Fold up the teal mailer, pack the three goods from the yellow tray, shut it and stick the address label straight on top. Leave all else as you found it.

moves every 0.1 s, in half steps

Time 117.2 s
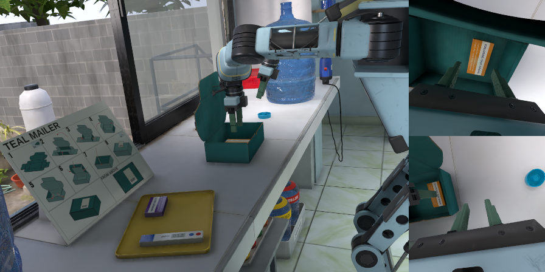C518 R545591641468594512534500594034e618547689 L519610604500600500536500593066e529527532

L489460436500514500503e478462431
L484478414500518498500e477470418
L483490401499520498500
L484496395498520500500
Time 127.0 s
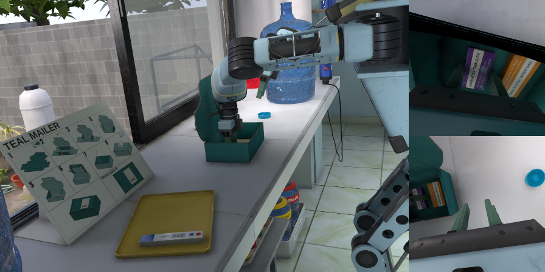C518 R545591641468594512534500594034e618547689 L512628587500600500535500594049e525536520

L500506500500500500514
hold
hold
hold
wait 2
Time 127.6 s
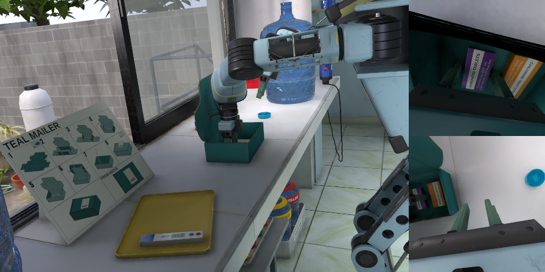C518 R545591641468594512534500594034e618547689 L512629587500600500535500594063e525536520

L500454500
L500408498e494436484
L498396489500498500500
L500414475498498500497
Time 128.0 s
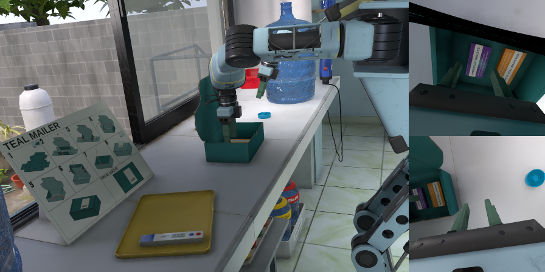C518 R545591641468594512534500594034e618547689 L512614586500600500534500594063e524526516

L495438452500496500500
L495460429500494500500
L494480408500494498500e498470415
L492490395500494498496
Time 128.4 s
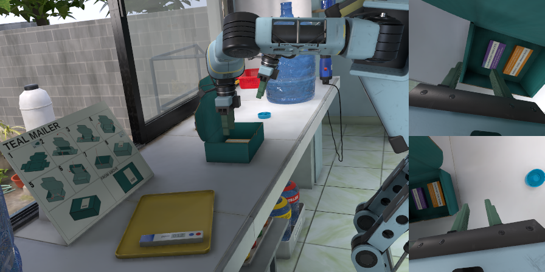C518 R545591641468594512534500594034e618547689 L510604571499600500531500595060e523518501

L489494392498492500500
L487498392498492500500
L483498393500494500500
L480500394500494498500e525496407
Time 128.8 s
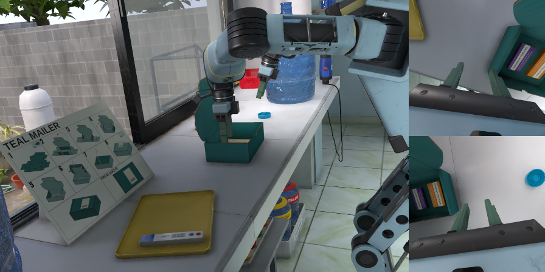C518 R545591642468594512534500594034e618547689 L508603551499600500526500596056e525517478

L474500397499492498500e526504418
L469502398498492500497e531520413
L467506397498494500500
L462504400500494500500
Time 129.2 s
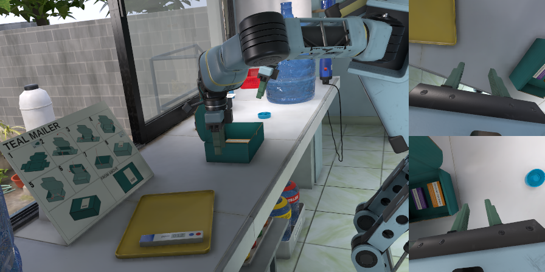C518 R545591641468594512534500594034e618547689 L500603525500600500521500598053e532520460

L461506400500494500500
L459506399500494500500
L459506399500494500500e532510454
L459506399498494500500e530516460
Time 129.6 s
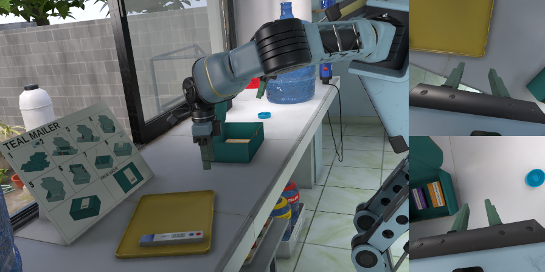C518 R545591641468594512534500594034e618547689 L492604506500600501517499599053e539523448

L459506399498494500500
L459508399500494502500
L459508399500494502500
L459506399500492500500
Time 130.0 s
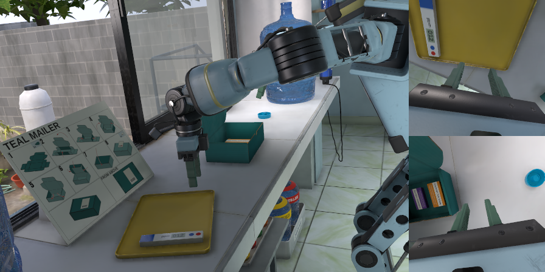C518 R545591641468594512534500594034e618547689 L481606481500600500512500599053e544527441

L459504399500492500500
L459504399498494500500
L459506399498494501500e492502508
L461506408500494502500
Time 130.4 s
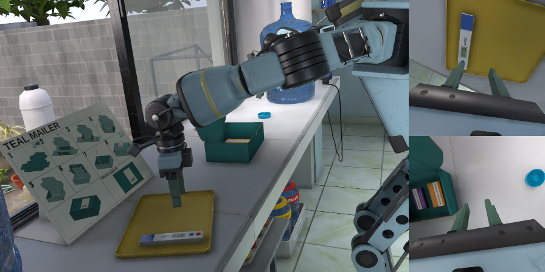C518 R545591641468594512534500594034e618547689 L472607459500600500507500600053e544529441

L475502442
hold
hold
L500498500
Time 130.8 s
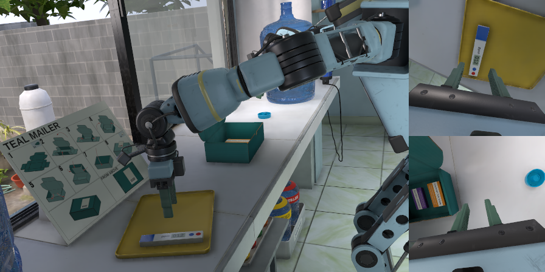C518 R545591641468594512534500594034e618547689 L469607452500600500505500600053e543530443

L498506500498500500497
L494536501498498500497
L489566502
L489570502
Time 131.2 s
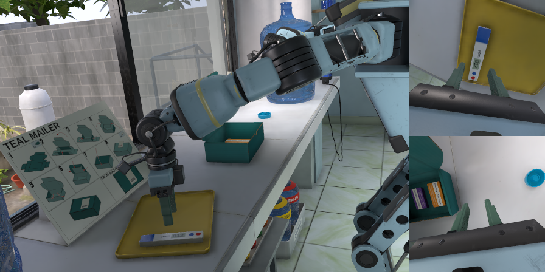C518 R545591641468594512534500594034e618547689 L468613452500600499504501600050e540533446

L491562502
L496552501
L498542500
L498522500
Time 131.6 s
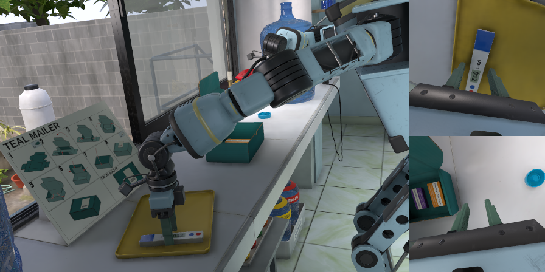C518 R545591641468594512534500594034e618547689 L467627452500600500504500600050e537539451

L500508500
hold
hold
hold
L500498500500498500496
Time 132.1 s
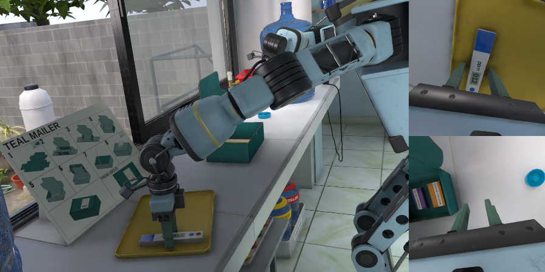C518 R545591641468594512534500594034e618547689 L467628452500600500504500600050e537540451

hold
L500500500500500500496
L500502500500500500496
hold
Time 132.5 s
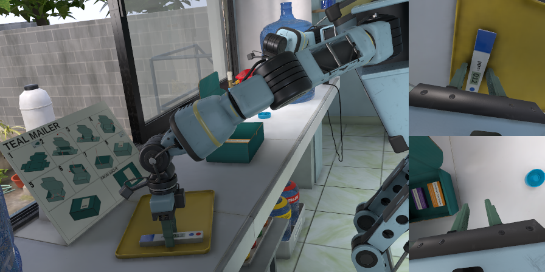C518 R545591641468594512534500594034e618547689 L467628452500600500503500600042e537540451

L500500500500500500496
hold
L500500500500500500496
hold
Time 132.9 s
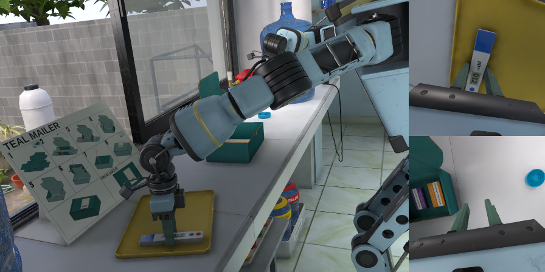C518 R545591641468594512534500594034e618547689 L467628452500600500503500600034e537540451

L500500500500500500496
hold
L500500500500500500496
hold
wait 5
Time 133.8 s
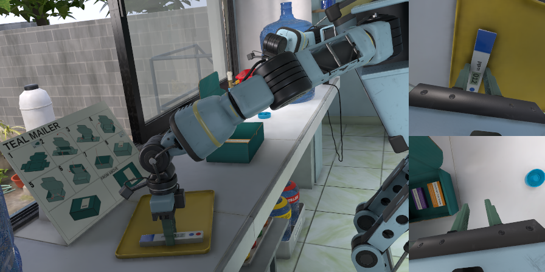C518 R545591641468594512534500594034e618547689 L467628452500600500503500600029e537540451

L500466502500502500500e504476491
L501436504e513458479
L508430516500506500500
L515442530500514498500
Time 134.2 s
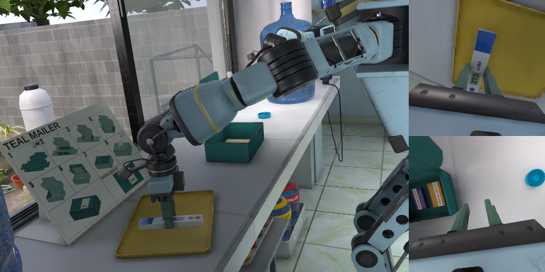C518 R545591641468594512534500594034e618547689 L467617454499600499506501600029e539534447

L521454548500524498500
L529468567500532498500
L537480583500540500500
L541486594500546500500e506486493
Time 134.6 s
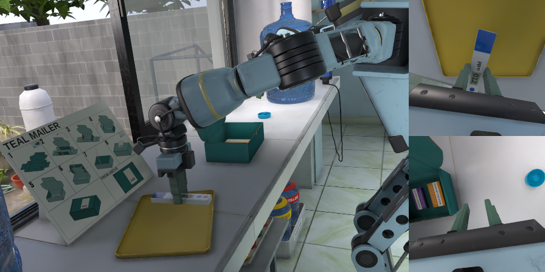C518 R545591641468594512534500594034e618547689 L475609470499600499533501594029e543529443

L542488599500546498500e497486503
L542488599500546498500e491488510
L542488599502548499500e488490514
L542490599502548499500e485488519
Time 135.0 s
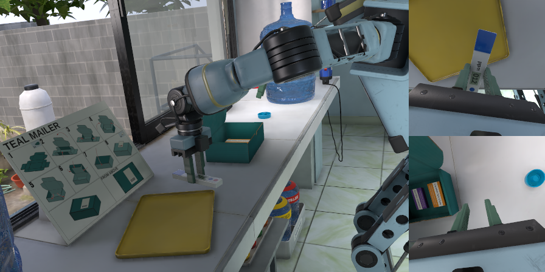C518 R545591641468594512534500594034e618547689 L484607491500600500564501576029e542527444

L542490597500546498500
L542486599500546500500
L542490597500548500500
L540490598500548498500e471488542
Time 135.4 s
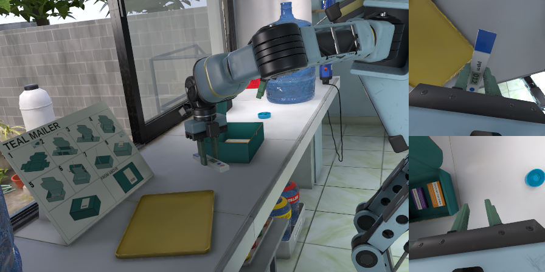C518 R545591641468594512534500594034e618547689 L493605510499600499585501553029e537525451

L538490598500548498500e466486556
L533490601500550500500e467486560
L529492602500554500500e464492572
L524496603500556498500e468494574
